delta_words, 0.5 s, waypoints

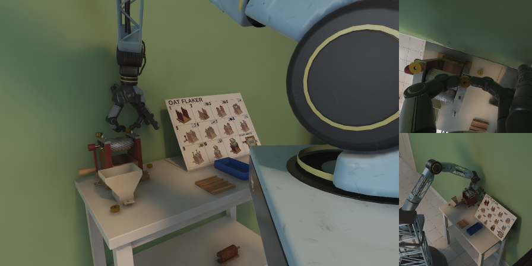R -279 191 954, -16 98 12, 66 1 75, 16, tips 0 -22 156, 30 116 164, 0 18 159, -30 115 165. Base. Camera 1155, -1 22 98, 100 4 0

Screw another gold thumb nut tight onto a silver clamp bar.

R right 2 cw 28 close 15t500516492i500485510m500474484r500489507 B500500500
